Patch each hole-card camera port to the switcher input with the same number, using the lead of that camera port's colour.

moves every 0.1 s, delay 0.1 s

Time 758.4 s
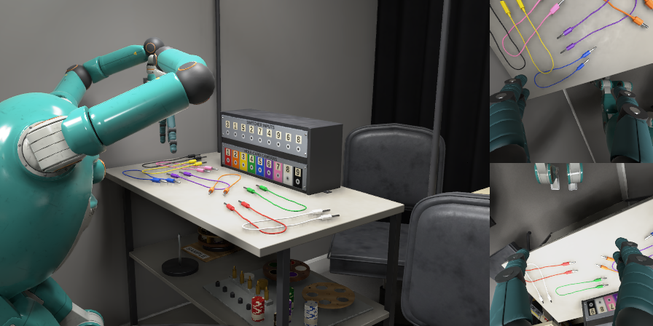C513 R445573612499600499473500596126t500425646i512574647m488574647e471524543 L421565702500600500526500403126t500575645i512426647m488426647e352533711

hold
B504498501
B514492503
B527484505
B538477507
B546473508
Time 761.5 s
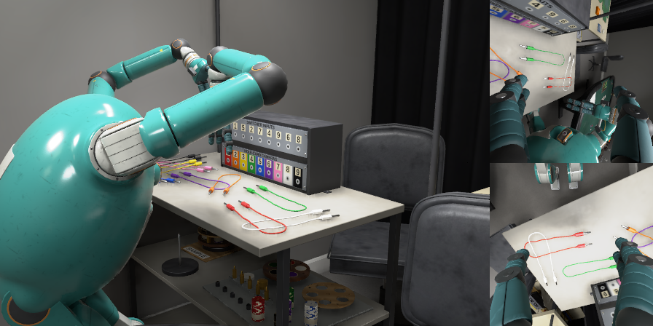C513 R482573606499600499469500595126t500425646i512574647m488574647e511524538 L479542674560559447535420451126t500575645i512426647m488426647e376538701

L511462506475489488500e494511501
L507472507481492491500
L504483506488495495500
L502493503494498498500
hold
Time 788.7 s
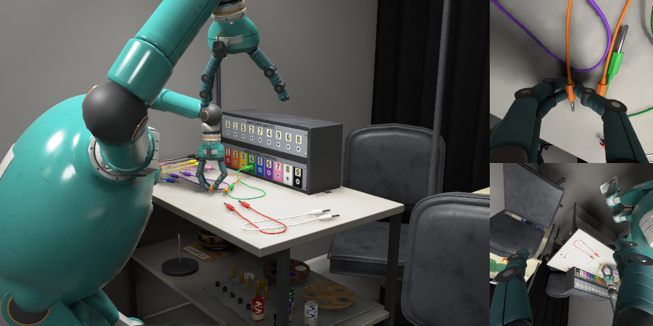C513 R498526490515594531404506527126t500425646i512574647m488574647e451527440 L471617662499600493598500482006t500511645i512487646m488488647e410548706

L501468512500490500500
L501470519500482500500
L501477526500474500500
L500487530500469500500
L500494532500466500500
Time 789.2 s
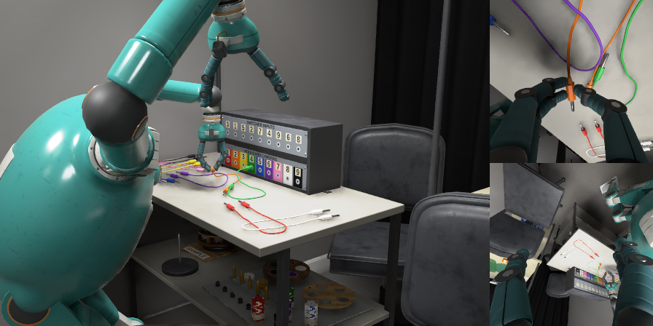C513 R498526490515594531404506527126t500425646i512574647m488574647e451527440 L472603670501600493600500508006t500511645i512487646m488488647e403541705

L500498531501466500500
L500500531501466500500
L500501531500465499500
L501500531500465499500
L501500530501466500500
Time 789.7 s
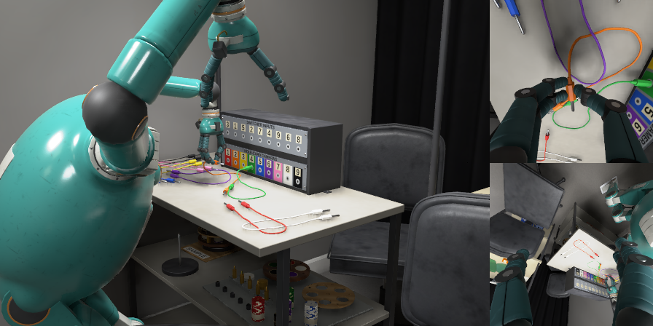C513 R498526490515594531404506527126t500425646i512574647m488574647e451527440 L472601685504600495578500562006t500511645i512487646m488488647e396537704

L501500530501466500500
L502500531500465500500
L503501531500465500500
L504505530501466499500
L505513530501466499500
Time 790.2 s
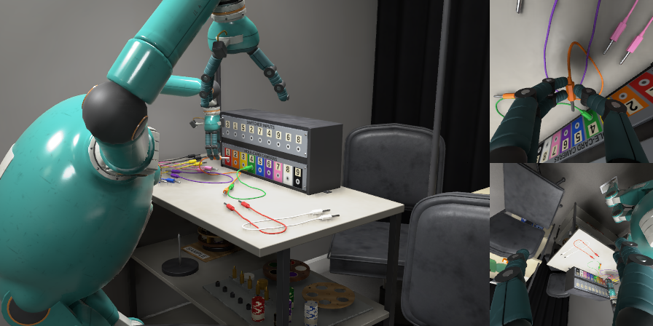C513 R498526490515594531404506527126t500425646i512574647m488574647e451527440 L473601702507600498523500597006t500511645i512487646m488488647e395537704

L506520529501466500500
L508522526501469500500
L509520521500474500500
L506512513500483500500e509504501
L503505506500492500500e505500500
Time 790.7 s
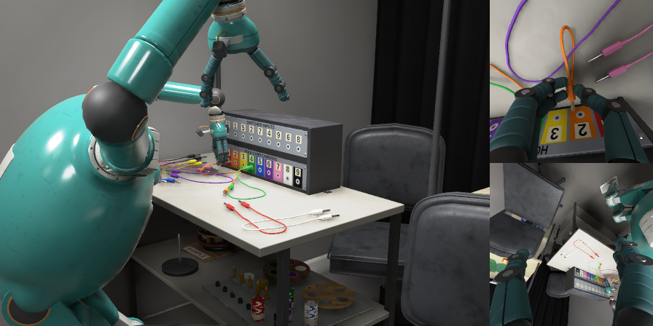C513 R498526490515594531404506527126t500425646i512574647m488574647e451527440 L477611719506600503458500591006t500511645i512487646m488488647e400543706

L502500502501497499500
hold
hold
hold
L501500501
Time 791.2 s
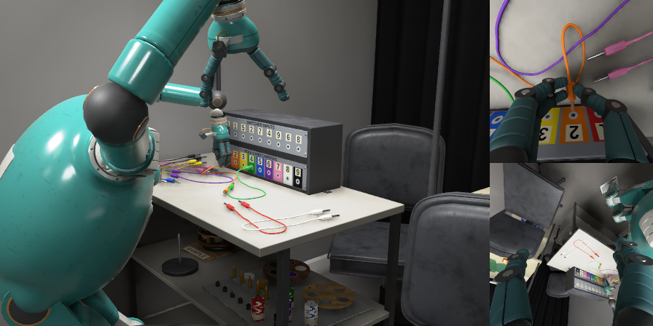C513 R498526490515594531404506527126t500425646i512574647m488574647e451527440 L478612720506600504451499587006t500511645i512487646m488488647e401543706

L502499502500501500500
L504499503
L505500503499501500500
L505500503
L504500503500501500500
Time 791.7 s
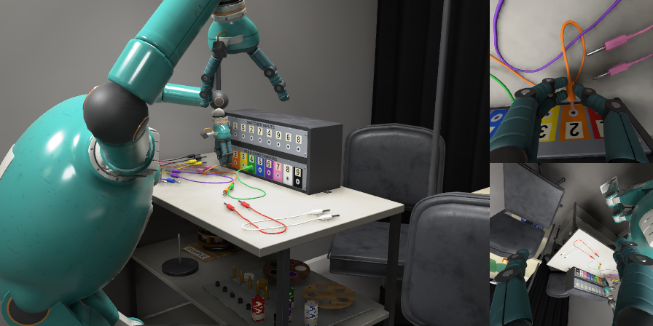C513 R498526490515594531404506527126t500425646i512574647m488574647e451527440 L480612722506600503452500588006t500511645i512487646m488488647e403544706

L504500503
L504500503
L504500502
L502500501
hold
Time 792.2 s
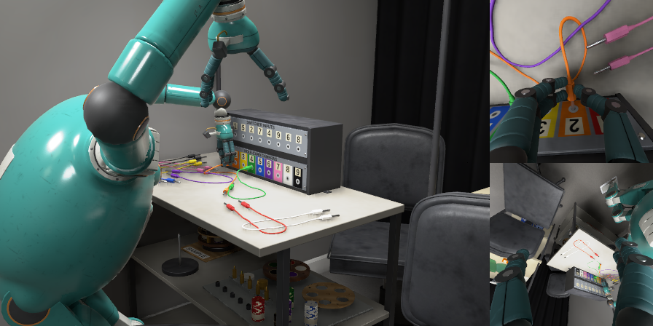C513 R498526490515594531404506527126t500425646i512574647m488574647e451527440 L482612723506600503453500588006t500511645i512487646m488488647e405545706

hold
L503500503
L507500505
L509500506
L509500507t500479489i500518491m500521490
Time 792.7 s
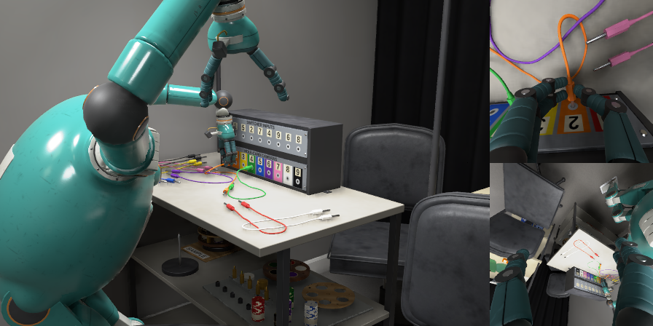C513 R498526490515594531404506527126t500425646i512574647m488574647e451527440 L484612724506600503453500588006t500511645i512487646m488488647e407546706

L509500507t500476487i500521490m500523489
L510500507t500473485i500523489m500525487
L511500508t500472483i500524487m500526486
L510500508
L508500506i500524488
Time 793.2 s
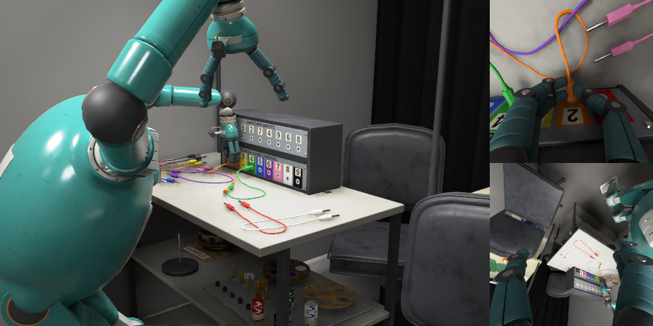C513 R498526489515594531404506527126t500425646i512574647m488574647e451527440 L487612727505600503453500588006t500511645i512487646m488488646e411549706

Lt500471482i500522489m500525487
hold
hold
L502500501
L498500498
L498500498
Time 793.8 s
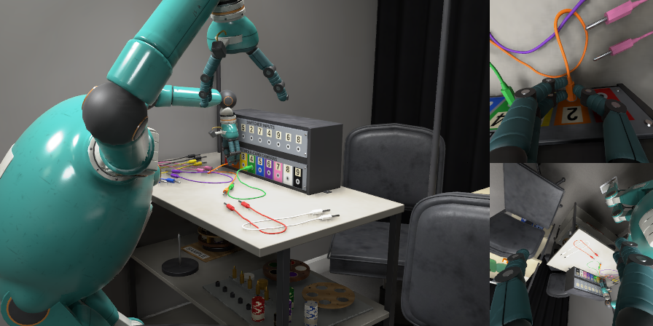C513 R498526489515594531404506527126t500425646i512574647m488574647e451527440 L487612727506600503453500588006t500511644i512487646m488488647e411549706

Lt500473484i500520490m500523488
Lt500476486i500518492m500521490
Lt500475486i500519492m500522490
Re497497501 L500500500500500500500t500472483i500521490m500524488
hold
hold
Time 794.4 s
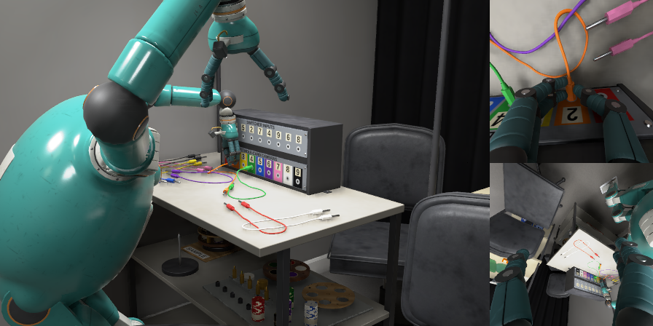C513 R498526490515594531404506527126t500425646i512574647m488574647e450527440 L487612727506600504453500588006t500511645i512487646m488488647e410548706

hold
Lt500476487i500518492m500521490
Lt500489495i500508497m500509496
Lt500501500i500499500m500499500
Lt500502500i500498500m500498500
Lt500503500i500497500m500497500
Lt500503500i500497500m500497500
hold
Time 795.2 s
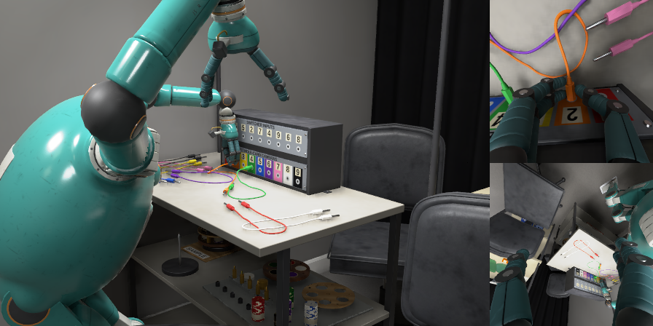C513 R498526490515594531404506527126t500425646i512574647m488574647e450527440 L486612727506600504453500588012t500514645i512484646m488485647e410548706

Lt500503500i500499500m500498500
Lt500503500i500499500m500498500
L499497499t500506500i500497500m500496499
L499492499
L499483497500501500500i500497500m500497500
L500475494500502500500
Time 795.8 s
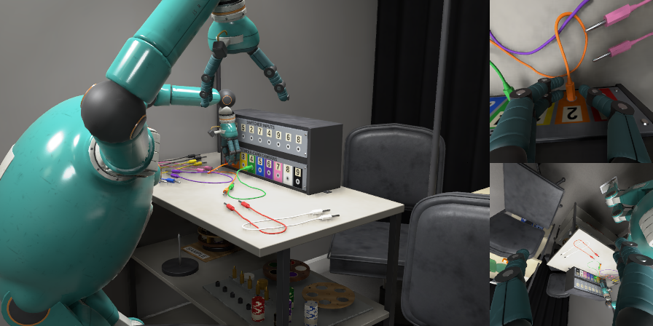C513 R498526490515594531404506527126t500425646i512574647m488574647e450527440 L486611726506600504453500588023t500521645i512481646m488480646e410548706

L500476486500508501500
L499483476500517501500
L499491467499526501500
L498497463499532501500
L498500461500535501500
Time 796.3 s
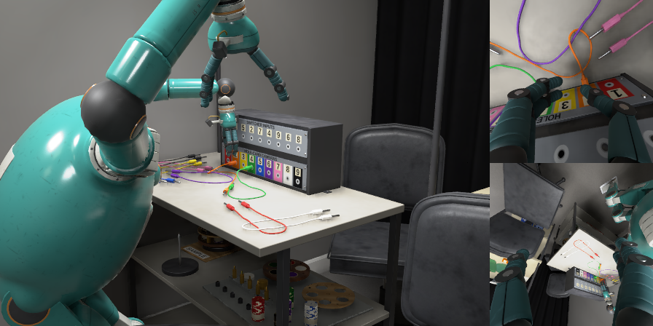C513 R498526490515594531404506527126t500425646i512574647m488574647e450527440 L486601716506600502476499597026t500522645i512479646m488479647e408544706

L499501459500536501500
L499501459499536501500
L499500459499537501500
L499500459499537501500
L499500460500536501500e510499499
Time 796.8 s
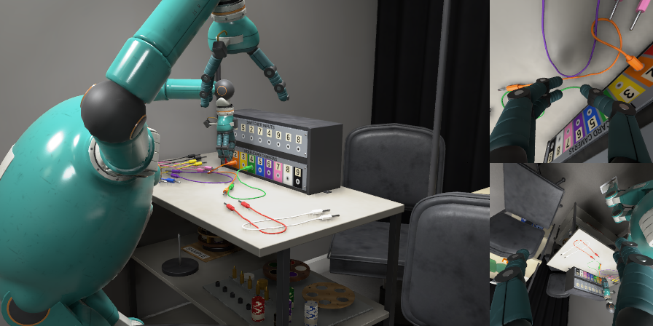C513 R498526490515594531404506527126t500425646i512574647m488574647e450527440 L485601696505600499537499593026t500522645i512479646m488479647e407544706

L499500460500536501500e512500499
L499500459500536501500
L498500459500536501500
L498500459500536500500
L499501461500534500500
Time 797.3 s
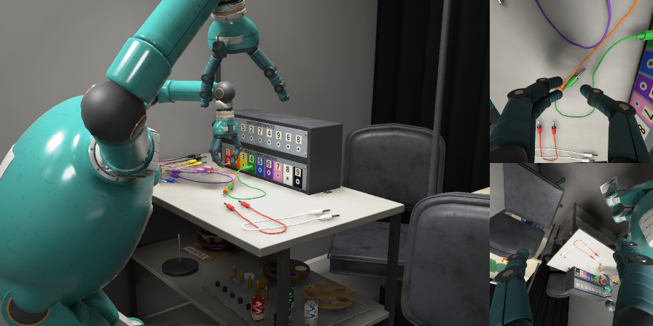C513 R498526490515594531404506527126t500425646i512574647m488574647e450527440 L483601672502600497591500541026t500522645i512479646m488479647e415546705

L499503464500532501500
L500508473500524501500
L500514484500515500500
L499515493500507500500
L499510498
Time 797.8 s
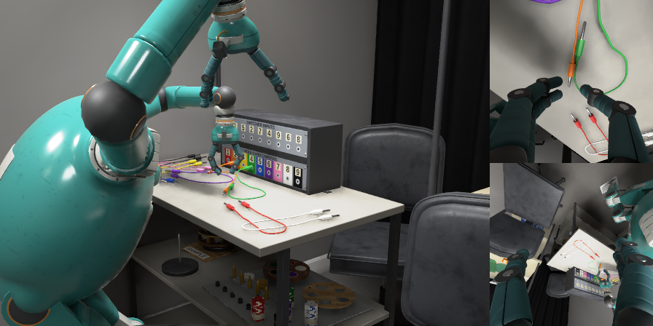C513 R498526490515594531404506527126t500425646i512574647m488574647e450527440 L483604655500600497600500491026t500522645i512479646m488479647e425551704

L500505500
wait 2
L500500500
hold
L500503501500501500500
L500507503500502500500
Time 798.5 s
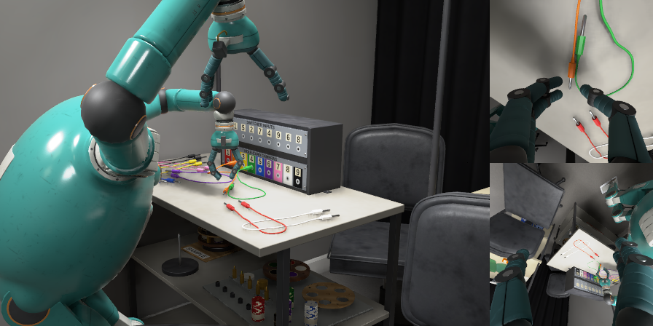C513 R498526490515594531404506527126t500425646i512574647m488574647e450527440 L482607655500600497599500490026t500522645i512479646m488479647e425552704

L501511506500503500500
L501514508500505500500
L501515509500506500500
L501515508500505500500
L500514506500503500500
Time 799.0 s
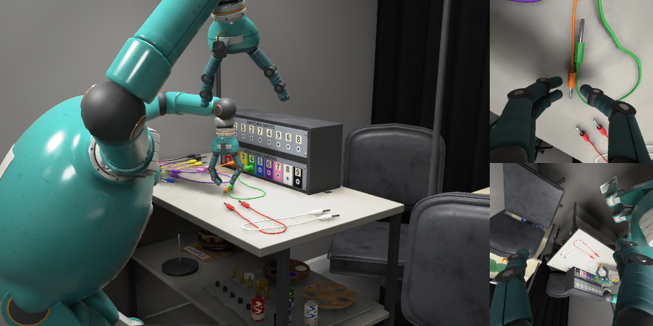C513 R498526490515594531404506527126t500425646i512574647m488574647e450527440 L483613658499600497598500483026t500522645i512479646m488479647e423554705

L500513502
L500510501
L500507500
hold
hold
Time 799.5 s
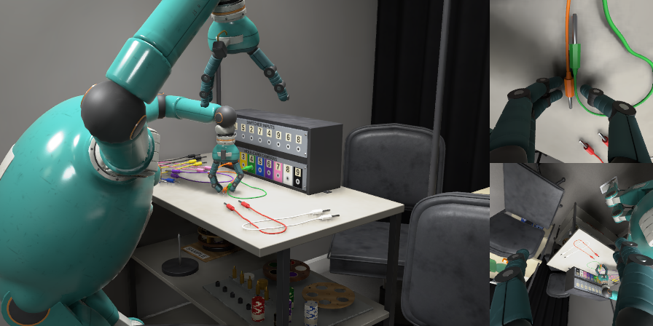C513 R498526490515594531404506527126t500425646i512574647m488574647e450527440 L483619659499600497598500480026t500522645i512479646m488479647e423556705

Lt500498501i500502501m500503500
Lt500496500i500504500m500505500
Lt500495500m500505500
Lt500495500i500505500m500505500
Lt500495500i500505500m500505500
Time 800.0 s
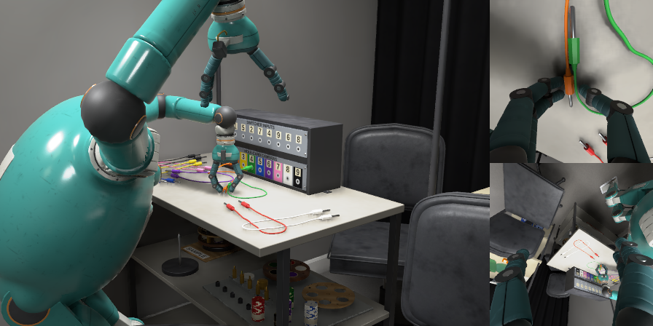C513 R498526490515594531404506527126t500425646i512574647m488574647e450527440 L483619659499600497598500480019t500519645i512481647m488483647e423556705

Lt500495500i500505500m500505500
Lt500495500i500499500m500506500
Lt500494500i500499500m500500499
Lt500495498i500504499m500504498
Lt500483492i500515495m500515494
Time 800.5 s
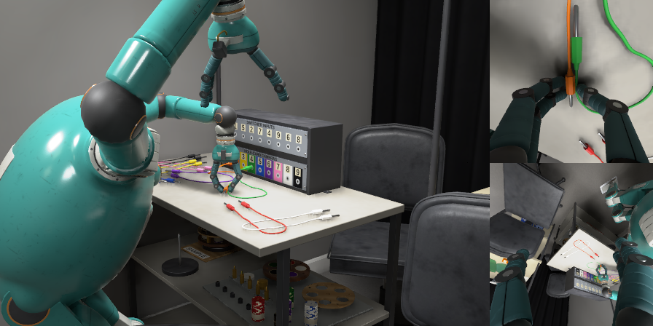C513 R498526490515594531404506527126t500425646i512574647m488574647e450527440 L483619659499600497598500480014t500515647i512483647m488486648e423556705

Lt500473484i500524490m500523490
Lt500468480i500526488m500526487
L500501500
hold
Lt500471482
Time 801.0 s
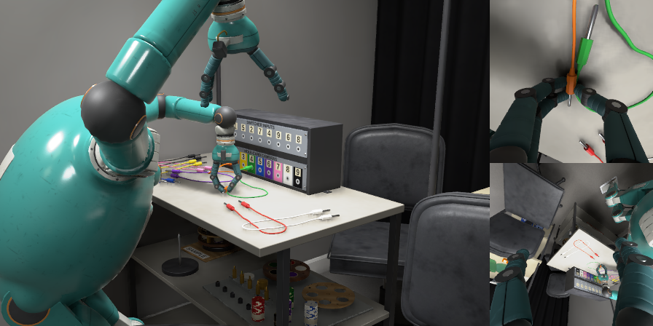C513 R498526490515594531404506527126t500425646i512574647m488574647e450527440 L483619659499600497598500480006t500512644i512487646m488490646e423557705

hold
hold
L500495500
L500488500e499491500
L501477501500499500500
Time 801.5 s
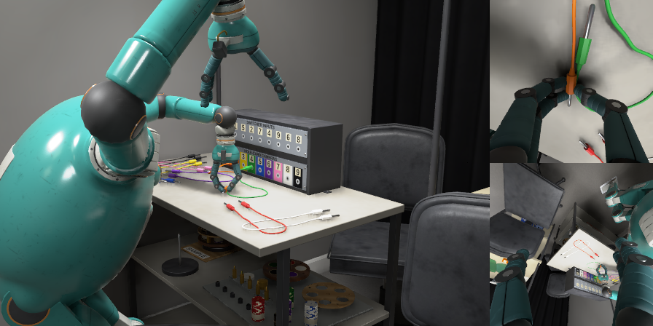C513 R498526490515594531404506527126t500425646i512574647m488574647e450527440 L483619659499600497598500480006t500512644i512487646m488490646e423556705

L501467503500497500500
L501462509499490500500
L502460514499482500500
L503460518500473500500
L503461521500467500500
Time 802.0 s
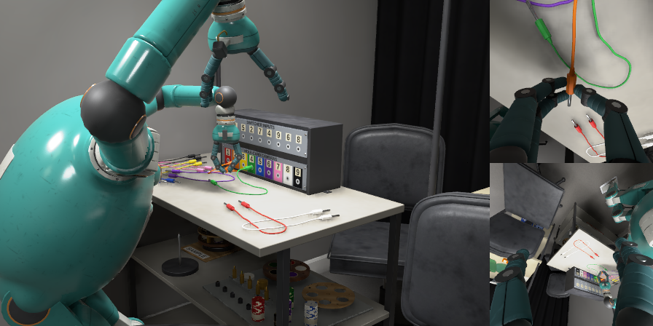C513 R498526490515594531404506527126t500425646i512574647m488574647e450527440 L484601663500600496600500495006t500512644i512487646m488490646e420548705

L503462522500465500500
L503464522500464500500
L503473522500464500500
L503484522500464500500e495491499
L503493522500464500500
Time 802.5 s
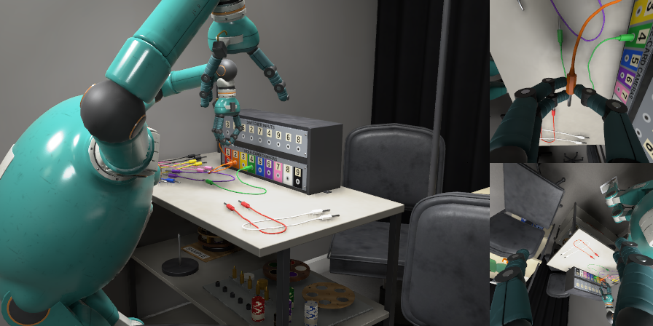C513 R498526490515594531404506527126t500425646i512574647m488574647e450527440 L485582675502600497582500557006t500512644i512487646m488490646e417542704

L503498522501464500500
L504501521501464500500
L505501521501464500500
L505501521500464500500
L506501521500464500500
